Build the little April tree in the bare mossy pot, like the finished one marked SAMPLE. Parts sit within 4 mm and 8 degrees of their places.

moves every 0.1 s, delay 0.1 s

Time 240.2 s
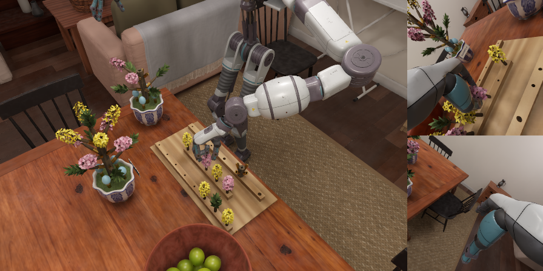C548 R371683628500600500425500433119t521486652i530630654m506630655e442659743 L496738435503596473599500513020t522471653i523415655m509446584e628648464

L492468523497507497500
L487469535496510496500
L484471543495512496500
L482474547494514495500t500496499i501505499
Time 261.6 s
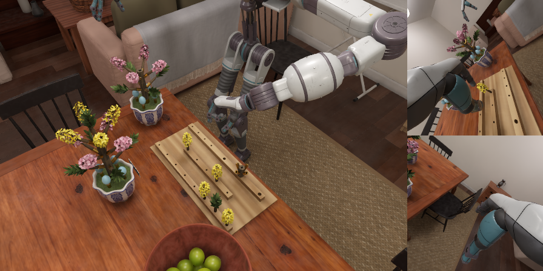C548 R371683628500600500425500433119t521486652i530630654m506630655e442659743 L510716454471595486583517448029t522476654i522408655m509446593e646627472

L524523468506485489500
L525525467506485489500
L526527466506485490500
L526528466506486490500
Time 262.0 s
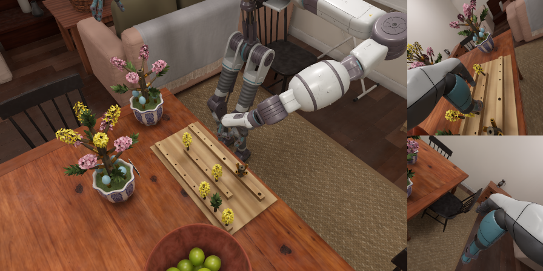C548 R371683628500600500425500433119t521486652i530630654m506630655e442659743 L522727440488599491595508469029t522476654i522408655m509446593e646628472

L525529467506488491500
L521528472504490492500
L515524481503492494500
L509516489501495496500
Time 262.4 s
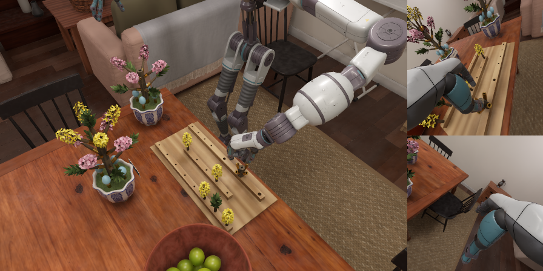C548 R371683628500600500425500433119t521486652i530630654m506630655e442659743 L532739429500600499599500484029t522476654i522408655m509446593e643632471

L503508496
hold
L500499500
L500499500
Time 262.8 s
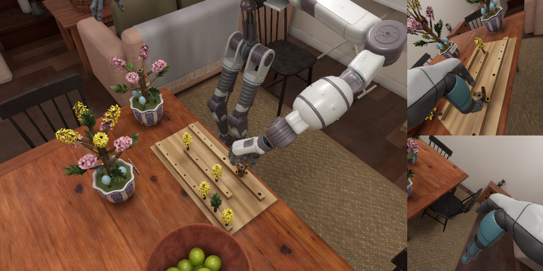C548 R371683628500600500425500433119t521486652i530630654m506630655e442659743 L533741428502600498599498486029t522476654i522408655m509446593e643633470

hold
hold
L499500500
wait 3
L500512500501499501500
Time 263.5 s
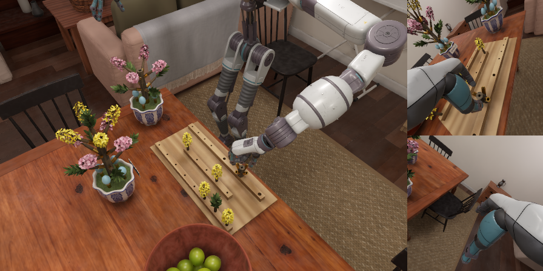C548 R371683628500600500425500433119t521486652i530630654m506630655e442659743 L533741428502600498599498486029t522476654i522408655m509446593e642633470

L501523500501499502500e494506497
L501527501
L500520499
L500514502
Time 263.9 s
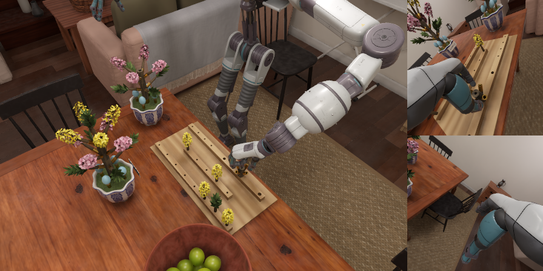C548 R371683628499600500425499433119t521486652i530630654m506630655e442659743 L533749428500600499599500487029t522476654i522408655m509446593e640637469

hold
L500499500
Lt500497500i500502500
Lt500494500i501505500
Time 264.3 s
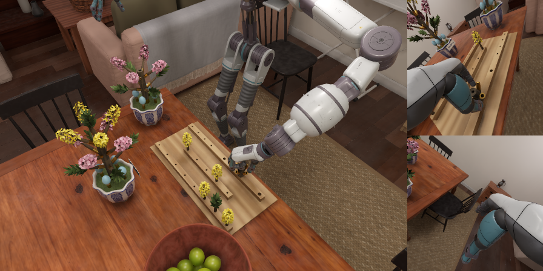C548 R371683628500600500425500433119t521486652i530630654m506630655e442659743 L533751428500600499599500487029t522476654i522408655m509446593e640637469

Li500505500
Lt499495500i500505500
Lt499495500i500505500
Lt500495500i501505500
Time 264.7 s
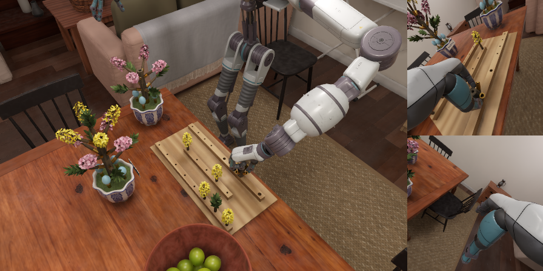C548 R371683628500600500425500433119t521486652i530630654m506630655e442659743 L533751428500600499599500487020t521470654i522414655m509446593e640637469

Lt500495500i500505500
Lt500495500i500505500
Lt500499500i500505500
Lt500498499i500502499
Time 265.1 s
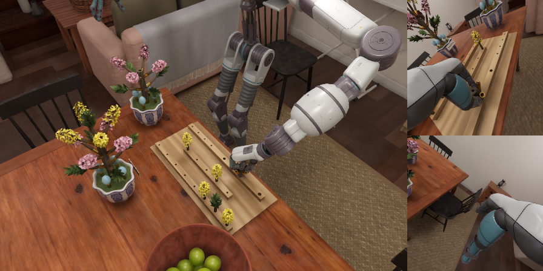C548 R371683628500600500425500433119t521486652i530630654m506630655e442659743 L533751428500600499599500487012t521465654i523419655m509446593e640637469

Lt501494498i501504498m500500499
Lt501491497i501506498m500501496
Lt500494499i500504500
Lt500497500i500503500m500500496
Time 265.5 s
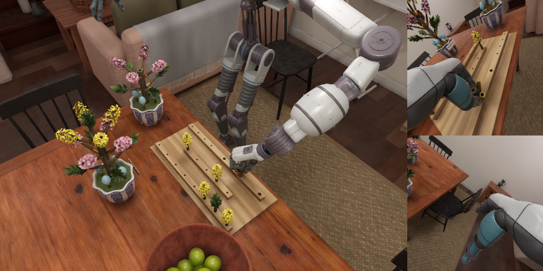C548 R371683628500600500425500433119t521486652i530630654m506630655e442659743 L533751428500600499599500487009t522463653i523420654m509447590e640637469

Lm500500497
Lm500499497
hold
hold
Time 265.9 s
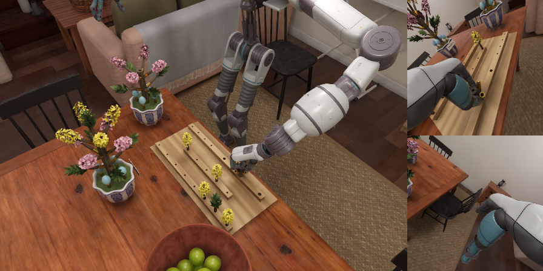C548 R371683628500600500425500433119t521486652i530630654m506630655e442659743 L533751428500600499599500487010t521464653i523420655m509446586e640637469

hold
L502496499502500502500
L502489497504500504500
L501478498
L498469501
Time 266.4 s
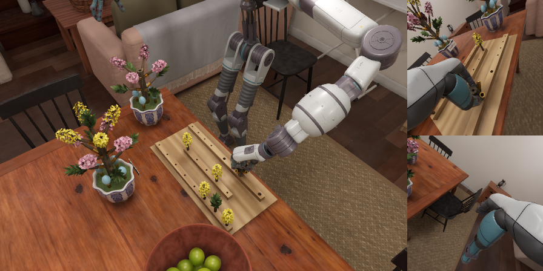C548 R371683628500600500425500433119t521486652i530630654m506630655e442659743 L533748427497600503599504487010t521464653i523420655m509446586e641635470

L490460509
L481457517501499500500t501496499i501504499m500500499
L473458523t501495499m500499498
L469461526t501494499i501505499m500499497
